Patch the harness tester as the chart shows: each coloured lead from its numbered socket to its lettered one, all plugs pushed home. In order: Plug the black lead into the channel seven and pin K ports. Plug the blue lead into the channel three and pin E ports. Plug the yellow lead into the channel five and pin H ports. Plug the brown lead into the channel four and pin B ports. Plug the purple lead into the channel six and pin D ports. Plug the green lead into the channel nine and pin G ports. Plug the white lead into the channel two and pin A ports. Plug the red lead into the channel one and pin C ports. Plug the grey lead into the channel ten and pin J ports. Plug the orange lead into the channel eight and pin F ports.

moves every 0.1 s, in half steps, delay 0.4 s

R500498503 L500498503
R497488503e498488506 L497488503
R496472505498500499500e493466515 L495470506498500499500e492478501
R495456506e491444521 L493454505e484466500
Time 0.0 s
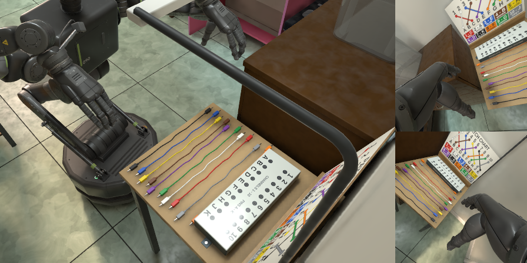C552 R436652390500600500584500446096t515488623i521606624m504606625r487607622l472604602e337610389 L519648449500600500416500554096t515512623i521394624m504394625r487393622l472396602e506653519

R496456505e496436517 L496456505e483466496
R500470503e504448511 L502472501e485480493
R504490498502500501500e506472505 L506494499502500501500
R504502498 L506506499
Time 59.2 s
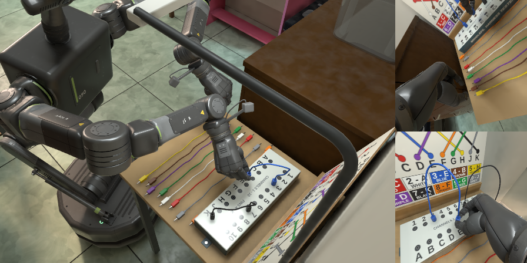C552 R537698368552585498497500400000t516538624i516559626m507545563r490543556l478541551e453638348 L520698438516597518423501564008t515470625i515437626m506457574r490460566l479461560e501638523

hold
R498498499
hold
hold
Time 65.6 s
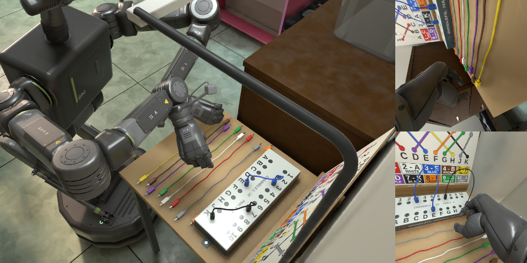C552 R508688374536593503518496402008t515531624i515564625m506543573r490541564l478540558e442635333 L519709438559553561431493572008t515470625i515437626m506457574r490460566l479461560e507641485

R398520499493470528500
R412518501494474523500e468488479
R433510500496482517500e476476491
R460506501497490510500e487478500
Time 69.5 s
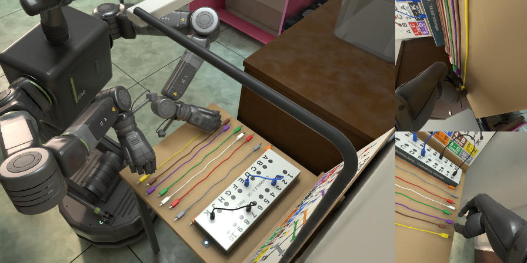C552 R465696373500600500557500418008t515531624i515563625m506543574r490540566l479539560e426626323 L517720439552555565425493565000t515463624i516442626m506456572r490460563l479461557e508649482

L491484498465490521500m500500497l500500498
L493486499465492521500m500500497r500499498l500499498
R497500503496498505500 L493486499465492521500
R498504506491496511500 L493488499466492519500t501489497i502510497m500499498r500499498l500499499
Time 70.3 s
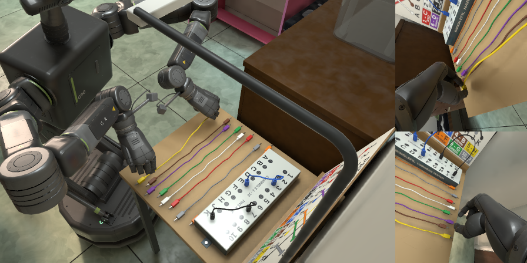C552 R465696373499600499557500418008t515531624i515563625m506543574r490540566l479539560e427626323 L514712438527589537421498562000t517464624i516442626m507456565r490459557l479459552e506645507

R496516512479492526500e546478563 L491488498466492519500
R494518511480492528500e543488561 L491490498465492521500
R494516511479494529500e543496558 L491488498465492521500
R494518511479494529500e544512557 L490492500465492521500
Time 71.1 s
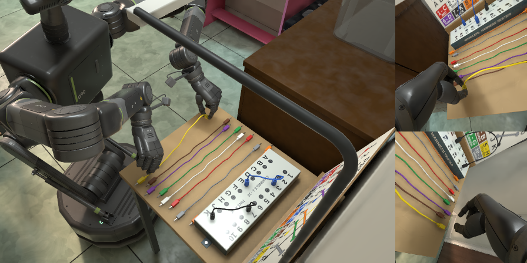C552 R463702377465589471564501423008t515531624i515563625m506543574r490540566l479539560e444618345 L510708435497600491414502552000t516464624i516442626m507455563r490457555l478458551e498650531

R492520509480492528500 L491494498472494516500
R494518508480492528500e529548537 L494496498480496512500
R493514505484494523500e522546523
R495510503489496514500e516540513
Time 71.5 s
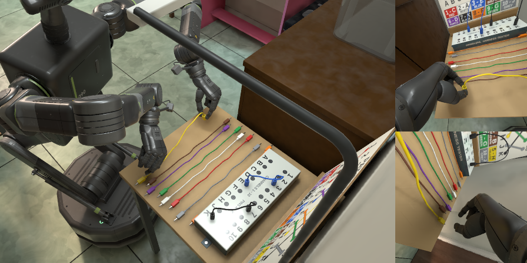C552 R461706379449575457568503426008t515531624i515563625m506543574r490540566l479539560e452622356 L508707434484593467411501545000t516464624i516442626m507455563r490457555l478458551e492653540

R496504502495498506500 L498496499
hold
R497498500
R497498500500500500500 Lt502490497
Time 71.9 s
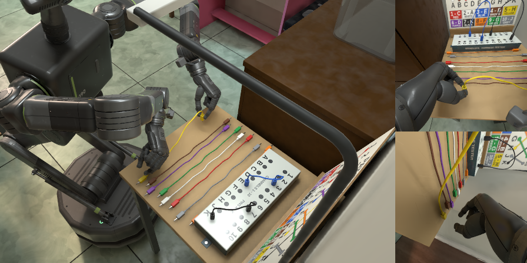C552 R460709380439557445570507429008t515531624i515563625m506543574r490540566l479539560e458630364 L507706433478585453410500543000t516464624i516442626m507455563r490457555l478458551e488656545

hold
hold
hold
R497500495 L497498497
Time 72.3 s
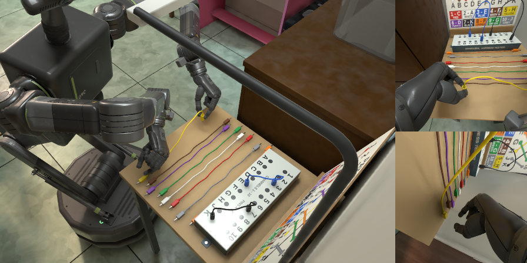C552 R460709380438554443571507429008t515531624i515563625m506543574r490540566l479539560e459633365 L507706433478585453410500543000t516464624i516442626m507455563r490457555l478458551e488656545

L495498496
hold
hold
hold
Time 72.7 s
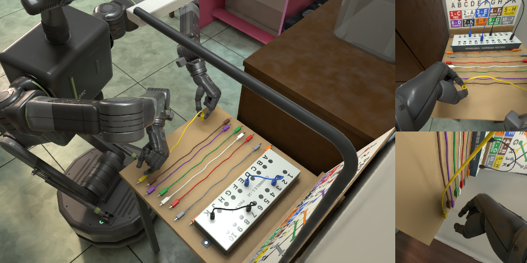C552 R460709380438554443571507430008t515531624i515563625m506543574r490540566l479539560e459633365 L507706433478586453410500543000t516464624i516442626m507455563r490457555l478458551e488656545

R496524499500498500500e506528499
R493548497500494500500e510550498
R493550497e508550499 L498498499
R496532499e506532502
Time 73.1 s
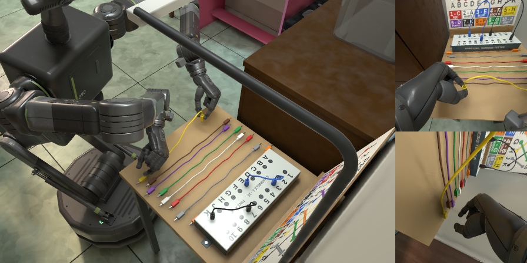C552 R460710380438554443571507430008t515531624i515563625m506543574r490540566l479539560e459633364 L506706433478586453410500543000t516464624i516442626m507455563r490457555l478458551e488656544

R493516505498498499500e505518507 L498496499
R488510508500496500500
R488506508501496498500
R491506505501496498500
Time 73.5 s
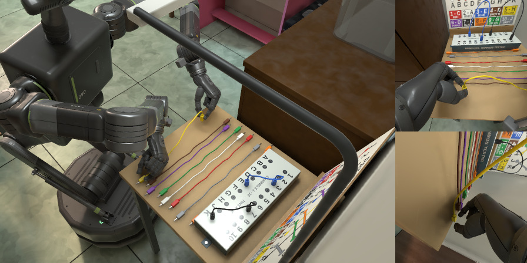C552 R459718379439553441572507431008t515531624i515563625m506543574r490540566l479539560e460640364 L507706433478586453410500543000t516464624i516442626m507455563r490457555l478458551e488656544

R495504503
hold
hold
R498500499500502500500t500502500i501497500
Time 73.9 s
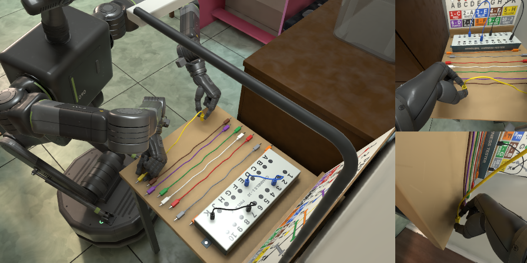C552 R457720381441554440574507433008t515531624i515563625m506543574r490540566l479539560e461643365 L507706433478586453410500543000t516464624i516442626m507455563r490457555l478458551e488656544

Rt500504500i501495500
Ri501494500
Rt500504500i501493499
Rt500504500i501492499
Rt500504500i501492499
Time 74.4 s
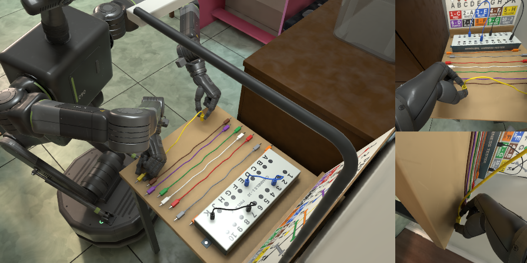C552 R457720381441553439574506433008t515531624i515564626m506543574r490540566l479539560e461644366 L507706433478586453410500543000t516464624i516442626m507455563r490457555l478458551e488656544

Rt500503499i501493498
R496500499503502500500t501511496i502486495m500500497r500500498l500500498
R496490502508500496500t502518492i504480491r500500497l501500497
R497478503513500490500t502519492i504480491m500500497r500500497 L500496497
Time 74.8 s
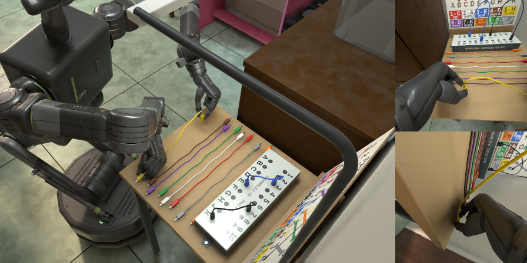C552 R457720381441553440574506433002t515535624i515560626m506543574r490540566l479539560e461644366 L507706433478586453410500543000t516464624i516442626m507455563r490457555l478458551e488656544

R504462501519502480500t502517494i503483493m500500497r500500497l501501497e482454468 L502492488498496499500
R511456496521506474500t501511497i500489496m500500497r500500497e475430467 L509486476500494500500
R521456484521510471500t501508498i499491497m500500497r500500497l500500498e468420466 L516480461500492500500
R530460473520514470500m500500497r500500497l500500498e463436454 L522476451500488500500
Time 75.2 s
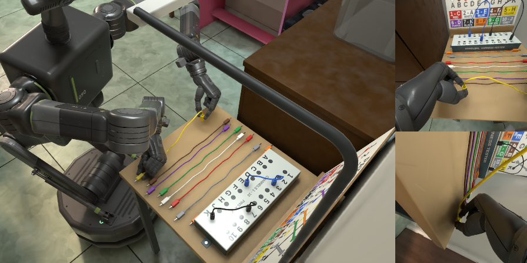C552 R457720381441555441574507433000t515536624i516558626m506544572r490540564l479539558e461643365 L507706433478586453410500543000t516464624i516442626m507455563r490457555l478458551e488656544

R538464466518516468500t502510497m500500497l500500498e460454444 L525476443500486500500
R538466466517516467500m500500497r500501497l500501498 L525474443500488500500
R538466466517516467500 L524474445500488500500e534488442
R536464465517516467500m500500497l500501498 L526472446498486499500
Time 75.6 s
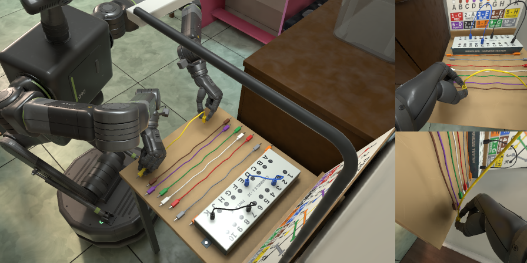C552 R460713381450572451573504431000t515536624i516558626m506544568r490540561l479540555e456631359 L509704429479585452408500539000t516464624i516442626m507455563r490457555l478458551e492655540

R535466467517514467500 L524472445500486497500
R535466467515514466500m500501498r499501499l500501499 L525474443501486498500
R535468467515516466500 L525474443500488500500
R536468465517516467500 L526474446500488500500
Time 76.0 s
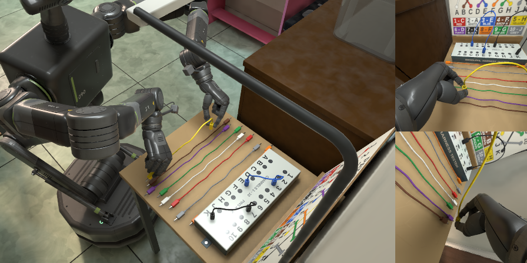C552 R468707376462585464565498424000t515536624i516558626m506544565r490540558l479540553e448623347 L514700419483585451405499532000t516464624i516442626m507455563r490457555l478458551e499654528

R538468466517516467500r500502499 L526474446500488500500e516484436
R536468468517516467500 L524472445500486500500e515482435
R535468467517516467500 L524472445498486499500e511484432
R535468467517516467500 L526474446500486497500
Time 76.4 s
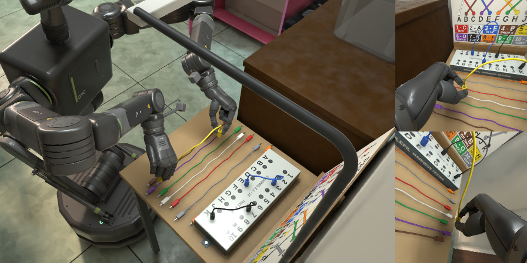C552 R477700368483596480554492416001t515536624i516558626m507545563r490541557l478541551e439620337 L520694406488585449402500522000t516464624i516442626m507455563r490457555l478458551e505652515

R535468469517516467500 L526472446500488497500
R535468469515516466500 L526472446500488500500
R535470469515514466500 L526474446500488500500
R536470468517516467500 L527474445500486500500
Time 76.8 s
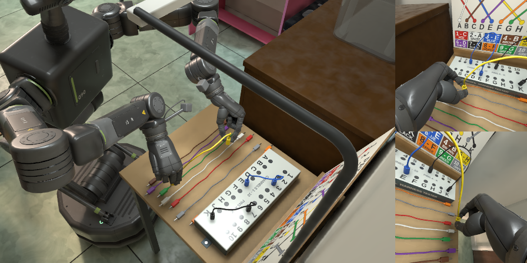C552 R486694362504600493542492410001t515536624i516558626m507545562r490543556l478541551e430620329 L526689394493585448401499513000t516464624i516442626m507455563r490457555l478458551e508649502

R536470468517516467500 L530478444498488499500e494486431
R534470471515514469500 L540484442498490499500
R526476477511512473500 L555500439t502489496i501512496
R521482484508510481500 L564518434500496500500t502487495i502514495
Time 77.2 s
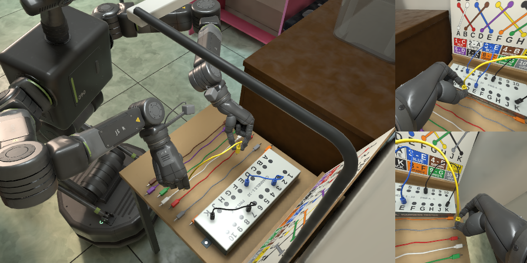C552 R495688356527596502530493405001t515536624i516558626m507545562r490543556l478541551e423622323 L532684383497585448400500504000t516464624i516442626m507455563r490457555l478458551e508647488

R511490493506506489500 L554544443t502485494i502516494
L531562456t502483494i503517493e483534442
L513572472t502481493i504519492e486536463
L503566484t502479492i504521491e491536477
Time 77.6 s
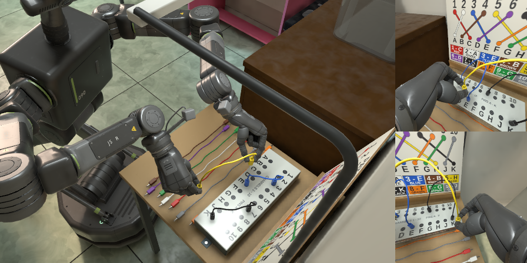C552 R502682349547588508519499402001t515536624i516558626m507545562r490543556l478541551e418625319 L541681370501585448400500498000t517464624i516442626m507455563r490457555l478458551e506645474

L499552494e494532488
L498532499t502486495i499516494e497520495
L499512502t500492498i496512496
hold
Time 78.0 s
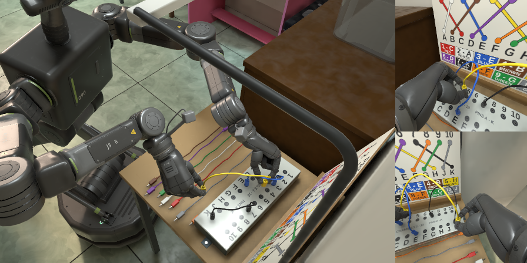C552 R504681348552585509517501401001t515536624i516558626m507545562r490543556l478541551e417626318 L549693360501586448400499497000t517463624i517442626m507455563r490457555l478458551e503651462

L499498504
Rt503510497 Li502512496
hold
hold
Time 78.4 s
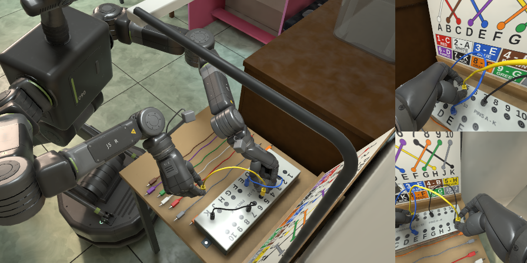C552 R504681348551585509517501401001t515536624i516558626m507545562r490543556l478541551e417626318 L549701359501585448400499497000t515463624i517441626m507455563r490457555l478458551e502656460

hold
R501498506 L501496506
hold
hold
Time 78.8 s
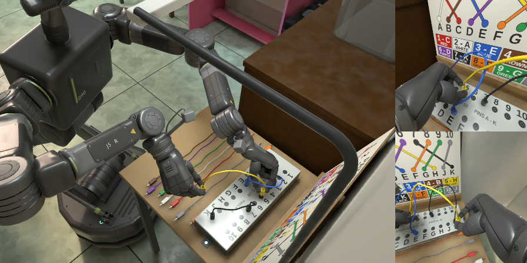C552 R504681348551585509517501401001t516536624i516558626m507545562r490543556l478541551e417626318 L549701359501585448400500497001t514465625i516443626m507455563r490457555l478458551e502656460

L497496503
hold
hold
hold
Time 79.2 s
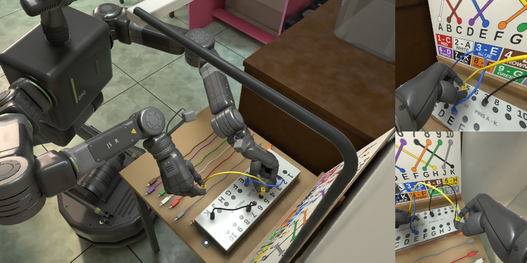C552 R504681349551585509517501401001t517536624i516558626m507545562r490543556l478541551e418626318 L549701359501585448400500496001t514465625i516443626m507455563r490457555l478458551e503656460

Rt500510497
L499500502
L497502500
L496506502
L497508503
L497508503
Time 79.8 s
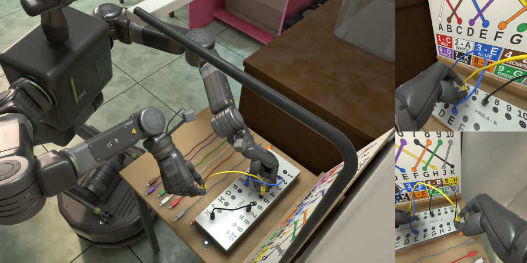C552 R504681349551585509517501401001t516536624i516558626m507545562r490543556l478541551e418626318 L549701359501585448400500496001t514465625i516443626m507455563r490457555l478458551e503656461

L499508502
hold
hold
Lt502487496i503514495
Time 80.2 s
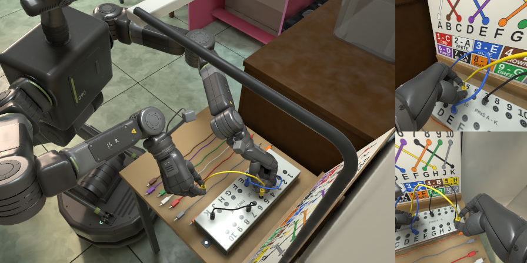C552 R504681349551585509517501401001t516536624i516558626m507545562r490543556l478541551e418626318 L549703359501585448400500496001t514465625i516443626m507455563r490457555l478458551e502657460

Lt502485495i503516494
Lt502483494i503517493
Lt502482494i502519493
L499502502t503477491i503523490
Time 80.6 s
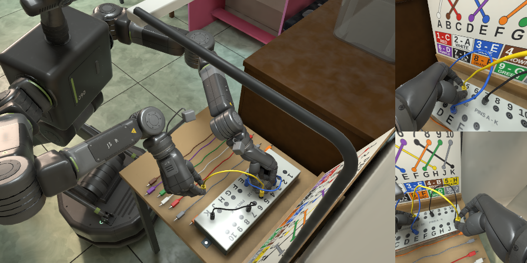C552 R504681349551585509517501401001t516536624i516558626m507545562r490543556l478541551e418626318 L549704359502585448400500496001t514465625i516443626m507455563r490457555l478458551e502657460

L500506503t504473489i505527487
L499512504t504472488i506528486
L499516504
L499516504
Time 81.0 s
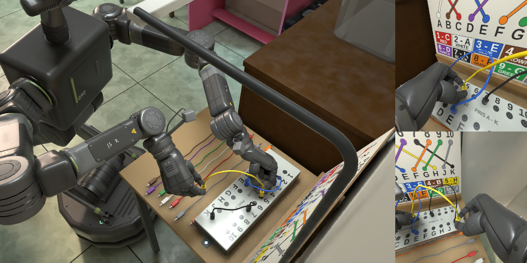C552 R504681349551585509517501401001t516536624i516558626m507545562r490543556l478541551e418626318 L549704359502585448400500496000t514464625i517443626m507455563r490457555l478458551e502657460

L500520503
R500498503 L500520500
L498520499
L496516499
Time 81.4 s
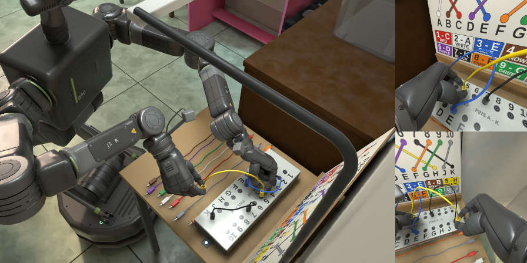C552 R504681349552585509517500401001t516536624i516558626m507545562r490543556l478541551e418626318 L549705359502585447400500496000t515464624i516444626m507455563r490457555l478458551e502658460

L493516502
hold
L495512503
L496506505
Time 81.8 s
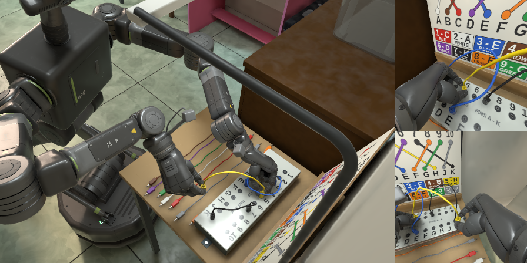C552 R504681349551585509517500401001t516536624i516558626m507545562r490543556l478541551e418626318 L549706359502585447400500496000t515464624i516444626m507455563r490457555l478458551e502659460

L497500503
L497494503
hold
hold
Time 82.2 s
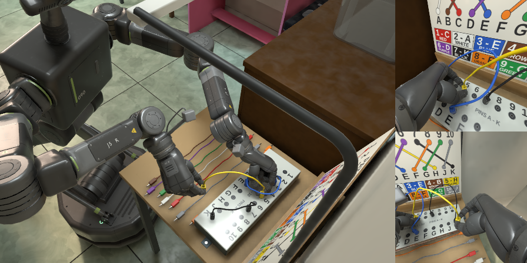C552 R504682349551585509517501401001t516536624i516558626m507545562r490543556l478541551e418626319 L549706359502585447400500496000t516463624i516443626m507455563r490457555l478458551e502659460

hold
L496496502498498499500t503477490i505524489m500500501r500501501l501501501
Lt501490496i502510495m500501505r500500503l501502503
Lt500503500i500497499m500501510r500501506l501503506
L497496503t500506500i499494499m500501506r500502506l500501505
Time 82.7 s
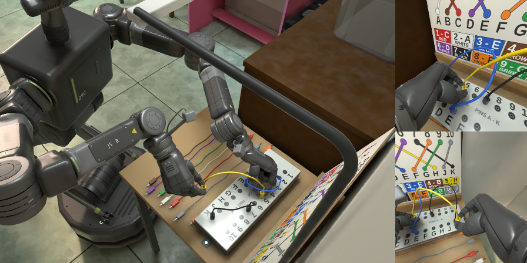C552 R504681349551585509517501401001t516536624i516558626m507545562r490543556l478541551e418626318 L549706359501585448400500496000t515464624i516443626m507455563r490457555l478458551e502659460

L498492506t500507501i499495500r500501504l500501503
L494476511500502500500t500506500i499496500m500500502l500500502
L489456517i500499500r500500502e508472519
L480428528r500500502l501500502e512456530
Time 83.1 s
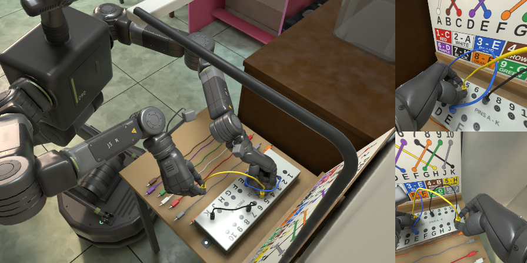C552 R504681349551585509517501401001t516536624i516558626m507545562r490543556l478541551e418626318 L549706359502585448400500496000t515464624i516441625m507457568r490458559l479460554e502659460

L474410535t500499500m499500502r500500502e512448539
L472414544506504499500r500500502
L471434551510510498500m500500501l500500501
L474468564517516495500r500501501
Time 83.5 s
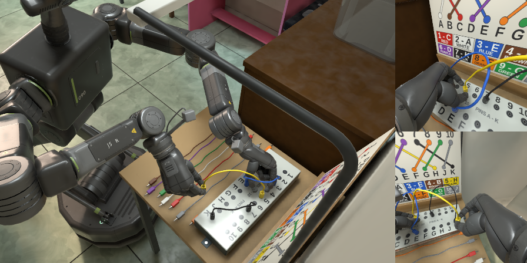C552 R504681349551585509517501401001t516536624i516558626m507545562r490543556l478541551e418626318 L548702360502585447400500496009t515471624i515436625m507457572r490459563l478461558e503657462

R503498503 L473496574523520493500
R518500510500506500500 L474514579529524490500
R536504516500514500500 L474516579529526490500e505482561
R559512522497524500500 L476518581529526493500e502480561
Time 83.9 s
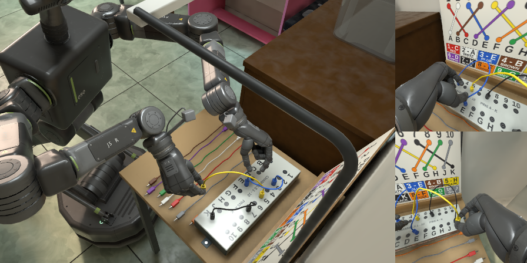C552 R504681349551585509517501401001t516536624i516558626m507545562r490543556l478541551e418626319 L542686369502587450400501499009t515470624i515436625m506457574r490459566l479461559e506647472

R572522525498528499500 L476516581529526493500
R561542516498522499500t500511497i502490497 L473516581529526490500
R539560503500514500500t500513496i502488496e548536529 L473516578529524490500
R518566494t500515495i502485495e529532516 L471516577528524491500
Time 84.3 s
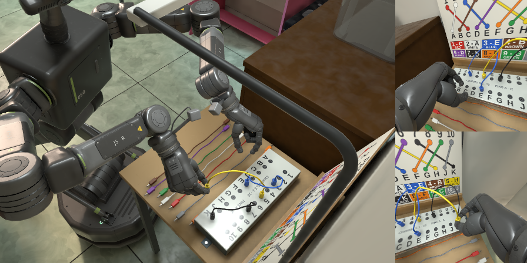C552 R508682350552585507512501401001t516536624i516558626m507545562r490543556l478541551e423626321 L537687384501594466401507516008t515470624i515436625m507457574r490460566l479461560e508643485

R506560492t500509497i501490497 L471516577529526493500
R501544496 L473514578529526490500
R498528499 L471518577529524490500e489490548
L471518577529524490500e486486548
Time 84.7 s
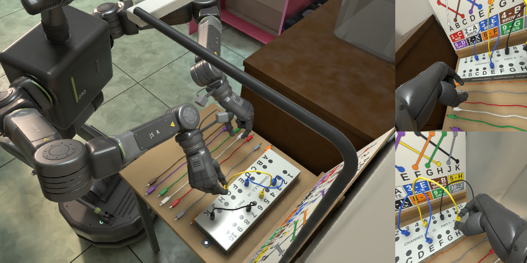C552 R520691353552586498497500400000t515537624i516559626m507545562r490543556l478541551e438630331 L532691402503599485406508534008t515470624i515436625m507457574r490460566l479461560e507641497

R497502500 L473516574528524491500
L479512560523520493500
L482510545517514495500
L490504522510506498500
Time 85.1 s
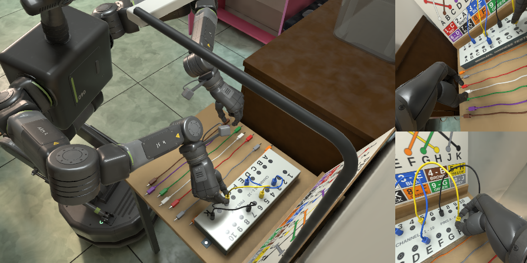C552 R522701352552585498496500400000t515537624i516559626m507545562r490543556l478541551e440635331 L527695418509599504415506552008t515470624i515436625m507457574r490460566l479461560e505639508

hold
hold
hold
hold
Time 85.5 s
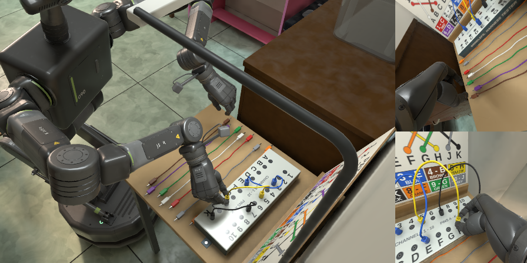C552 R521701352552585498496500400000t515537624i516559626m507545562r490543556l478541551e440636332 L523698432516597518423501564008t515470624i515436625m507457574r490460566l479461560e503637517

R498496499t502509497
R497496497 L497498497
hold
hold
hold
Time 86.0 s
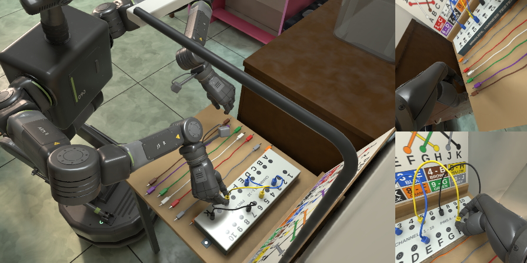C552 R521701352552585498496500400000t515537624i516559626m507545562r490543556l478541551e440636332 L522698432517597520423500564008t515470624i515436625m507457574r490460566l479461560e503637517

R499502502
R500504503
R499508502
R497508500
